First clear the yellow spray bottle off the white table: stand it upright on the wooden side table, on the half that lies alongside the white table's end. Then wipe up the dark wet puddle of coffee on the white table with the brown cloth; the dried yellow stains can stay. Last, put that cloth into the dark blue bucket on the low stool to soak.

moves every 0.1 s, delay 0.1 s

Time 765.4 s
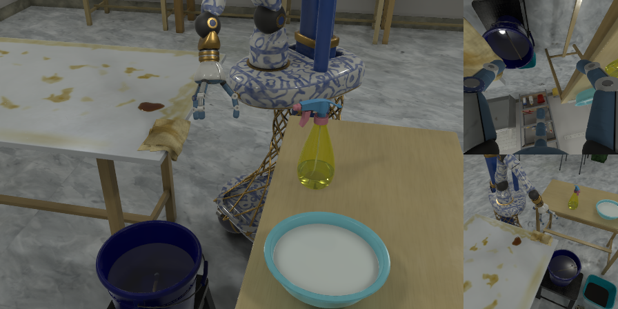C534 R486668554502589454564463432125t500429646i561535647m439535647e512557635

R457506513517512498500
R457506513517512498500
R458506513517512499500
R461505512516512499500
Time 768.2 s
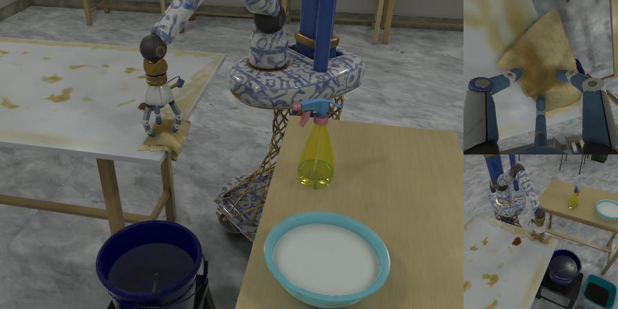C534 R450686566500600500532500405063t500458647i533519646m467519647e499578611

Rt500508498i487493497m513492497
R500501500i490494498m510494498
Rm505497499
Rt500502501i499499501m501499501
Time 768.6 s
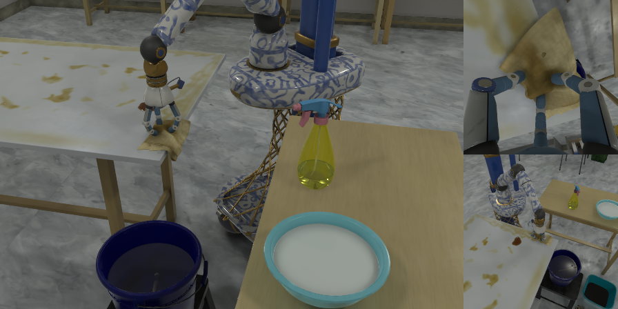C534 R450686566500600500532500405043t500464645i523513644m477513644e499578611

Rt500502501i498499501m502499501
R500501501t500510498i489494496m511494496
R500503501t500521493i477487488m523487488
R499502501t500524490i473485483m527485483
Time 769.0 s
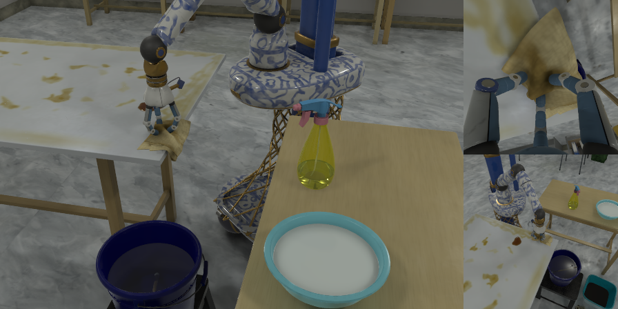C534 R450686566500600500532500405035t500469645i519511644m481511644e499578611

R499501502t500518492i480488487m520488487
R499500502t500513495i482491489m517492490
R499500503
R499500503t500513494i481491488m518491489
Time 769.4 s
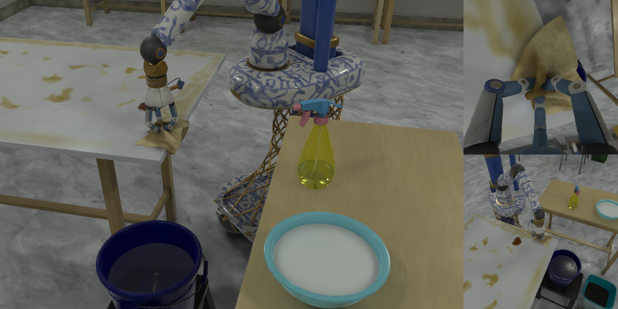C534 R449687566500600500532500405007t500483641i509503640m492503639e499578611

R499500503t500515493i479490487m520491488
R499500503m520490487
Rt500516492i478489485m521490486
R500501502t500517491i477489484
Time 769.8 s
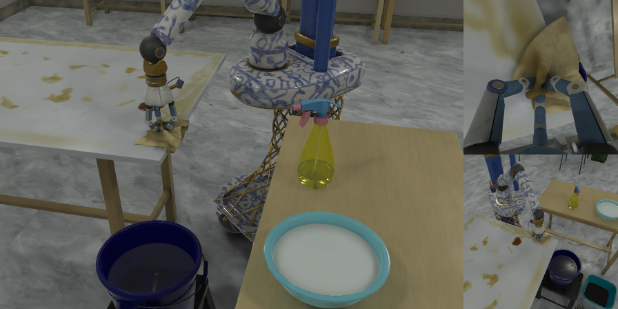C534 R449686568500600500532500405007t500484643i509503642m492503641e499578612

Rm522489485
hold
Ri477488483m522489484
Rt500517491
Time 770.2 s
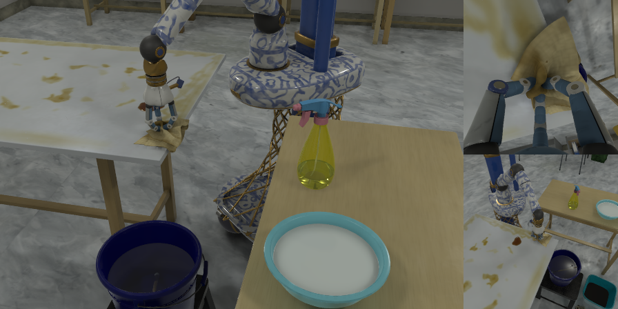C534 R449686568500600500532500405007t500484643i509504642m492503642e499578612

hold
hold
Ri476488483
hold
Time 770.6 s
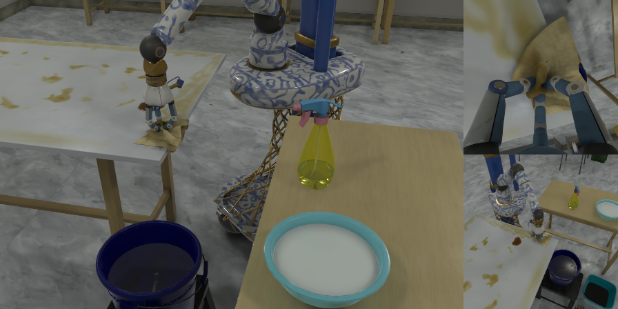C534 R449686568500600500532500405007t500484643i509503642m492503642e499578612

hold
Rm523488483
hold
Rt500518490
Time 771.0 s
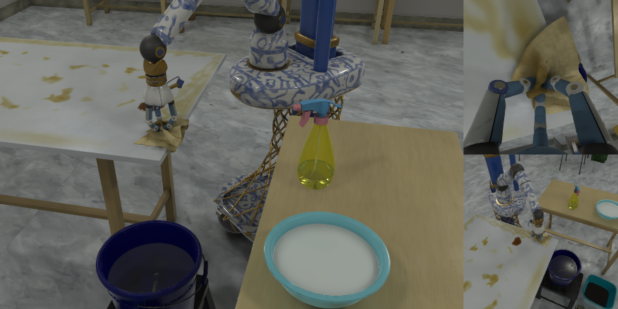C534 R449686568500600500532500405007t500484643i509503643m492503642e499578612

Ri476488482
hold
hold
R498501505
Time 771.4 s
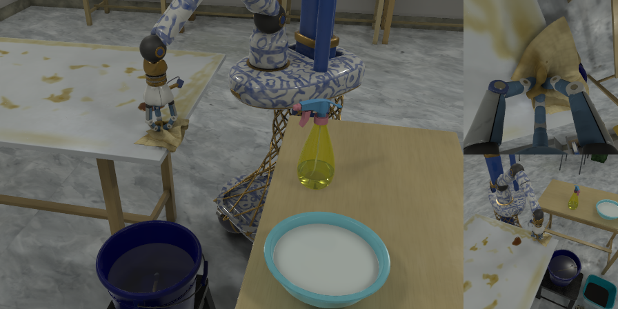C534 R449686568500600500532500405007t500484643i509503643m492503642e499578612

R496501511
R493501521
R492501530
R490501535
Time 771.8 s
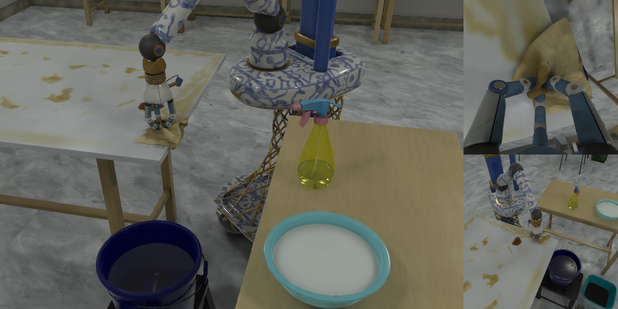C534 R447686574500600499532499405007t500484643i509503643m492503642e497575616

R489501537501500500500
R489501537
R489501537
R489501537
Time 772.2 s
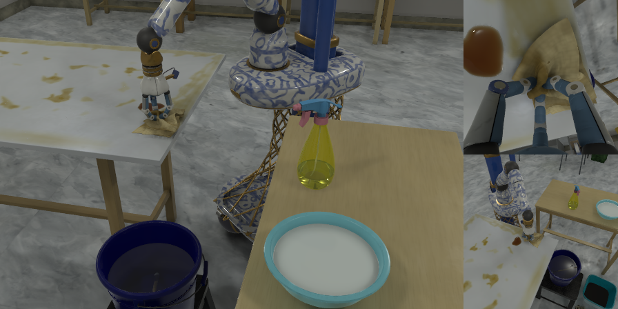C534 R443686587500600500532500405007t500484643i509503643m492503642e496573621

R489501537
R490501535
R489501532
R489501529
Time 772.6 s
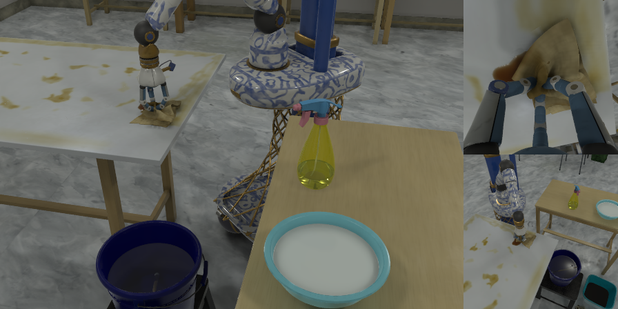C534 R439686604500600500532500405007t500484643i509503643m492503642e492569630

R490501529
R490501530
R489501529e495499509
R489501528
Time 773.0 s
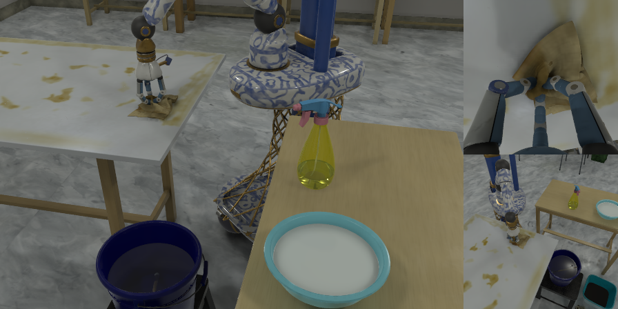C534 R435686615500600500532500405007t500484643i509504643m492503642e490569635

R488501526
R485501515
R484501499
R493501482
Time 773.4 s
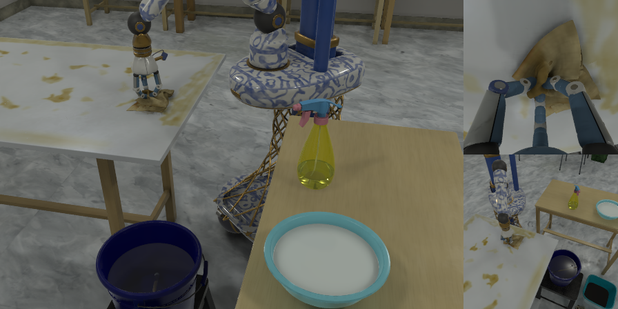C534 R429686623500600500532500405007t500484643i509503643m492503642e487570637

R503501472
R510501467
R512501467
R512501467
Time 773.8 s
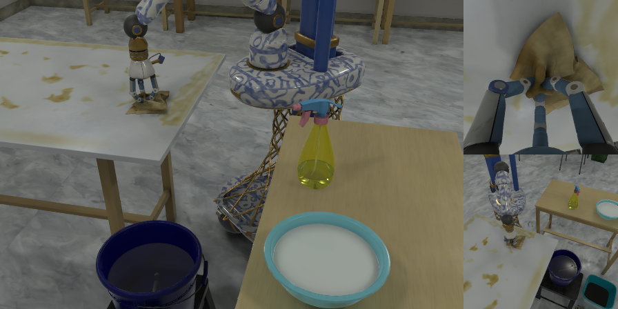C534 R430686612500600501532501405007t500484643i509503643m492503642e488571631

R513501468
R517502471
R521501478
R524501493
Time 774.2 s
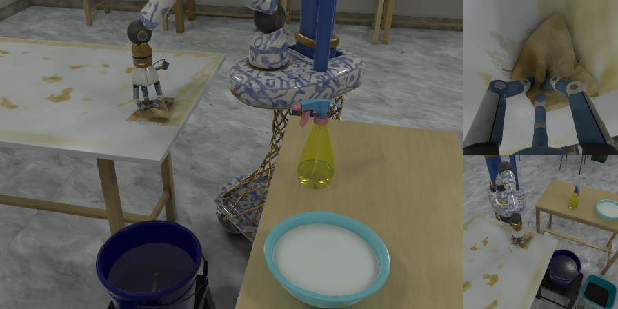C534 R435687602500600501532501405007t500484643i509503643m492503642e491572627

R524501509
R513501523
R500501530e500494511
R491501533
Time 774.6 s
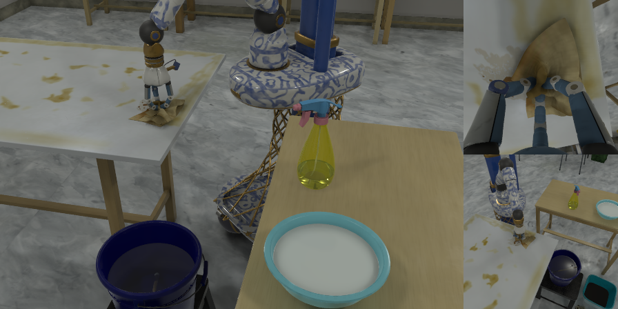C534 R443687605500600500532500405007t500484643i509503643m492503642e495567631

R488501533
R486501533
R484501530
R478501521
